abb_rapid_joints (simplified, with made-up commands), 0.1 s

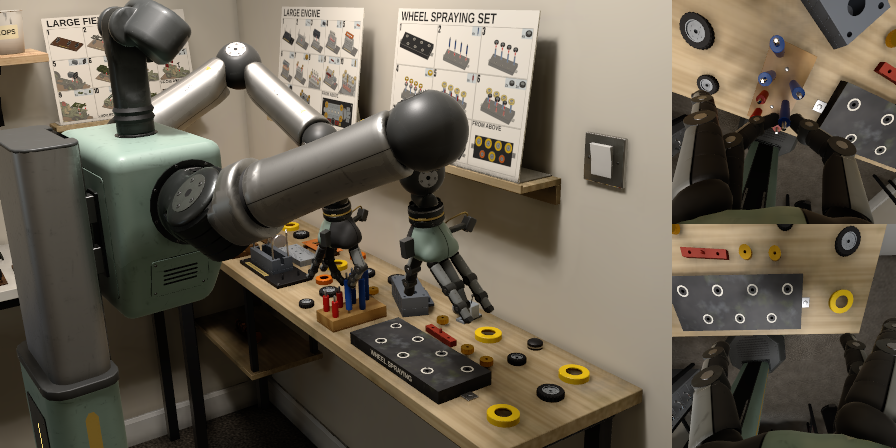R joints 134 57 -127 129 -75 12 -113, 444 -292 175, 11 -1 -99, 0 -100 1, 126, tips 0 -76 145, 23 103 129, 0 74 147, -23 103 129. L joints 118 10 -121 111 -61 11 -68, 480 37 103, 12 4 -99, 26 -97 -1, 9, tips 0 14 144, 23 -85 142, 0 -12 146, -23 -85 142. Torso joints 682. Base. Camera -371 -1229 718, 52 80 -31, 83 -56 -5
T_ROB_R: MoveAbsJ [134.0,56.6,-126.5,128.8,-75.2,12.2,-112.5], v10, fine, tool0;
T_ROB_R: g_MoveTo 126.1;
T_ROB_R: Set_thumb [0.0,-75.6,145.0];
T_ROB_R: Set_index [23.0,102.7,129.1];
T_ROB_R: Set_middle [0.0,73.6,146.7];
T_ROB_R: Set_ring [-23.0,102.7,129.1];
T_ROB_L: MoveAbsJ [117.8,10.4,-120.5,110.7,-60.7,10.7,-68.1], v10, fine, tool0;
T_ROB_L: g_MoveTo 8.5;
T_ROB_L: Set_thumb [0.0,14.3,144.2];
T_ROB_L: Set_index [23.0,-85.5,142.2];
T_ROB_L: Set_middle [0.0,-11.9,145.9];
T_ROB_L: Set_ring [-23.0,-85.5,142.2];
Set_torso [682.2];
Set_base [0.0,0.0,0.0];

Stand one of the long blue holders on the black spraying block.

T_ROB_R: Set_thumb [0.0,-75.3,145.1];
T_ROB_R: Set_index [23.0,102.0,129.5];
T_ROB_R: Set_ring [-23.0,102.0,129.5];
T_ROB_L: MoveAbsJ [120.4,11.2,-118.7,111.3,-62.2,13.6,-68.1], v150, fine, tool0;
T_ROB_L: g_MoveTo 0.0;
T_ROB_L: Set_thumb [0.0,5.8,140.7];
T_ROB_L: Set_index [23.0,-88.7,139.7];
T_ROB_L: Set_middle [0.0,2.0,140.0];
T_ROB_L: Set_ring [-23.0,-88.7,139.7];
Set_base [-0.1,0.0,0.0];
